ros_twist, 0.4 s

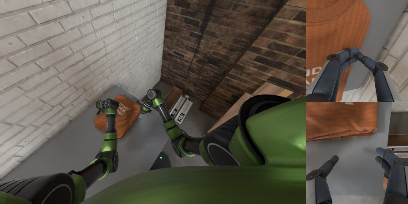R 467 -36 127, 18 17 -97, 69 -72 0, 90, tips 0 -54 146, 12 53 147, -12 53 147. L 598 298 96, 21 34 -92, 49 77 40, 0, tips 0 4 144, 12 -4 146, -12 -4 146. Base. Head -15 58. Camera 100 -17 879, 51 -14 -85, -26 -97 0

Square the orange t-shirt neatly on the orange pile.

right_twist: {linear: {x: 0.000, y: 0.001, z: 0.000}, angular: {x: 0.00, y: 0.00, z: 0.00}}
right_gripper: {position: 0.091}
right_thumb: {thumb_x: 0.000, thumb_y: 0.000, thumb_z: 0.000}
right_index: {index_x: 0.000, index_y: 0.000, index_z: 0.000}
right_middle: {middle_x: 0.000, middle_y: 0.000, middle_z: 0.000}
left_twist: {linear: {x: -0.053, y: 0.137, z: 0.001}, angular: {x: 0.01, y: 0.00, z: 0.03}}
left_gripper: {position: 0.000}
left_thumb: {thumb_x: 0.000, thumb_y: 0.000, thumb_z: 0.000}
left_index: {index_x: 0.000, index_y: 0.000, index_z: 0.000}
left_middle: {middle_x: 0.000, middle_y: 0.000, middle_z: 0.000}
cmd_vel: {linear: {x: 0.000, y: 0.000}, angular: {z: 0.000}}
head: {pan: 0.00, tilt: 0.00}
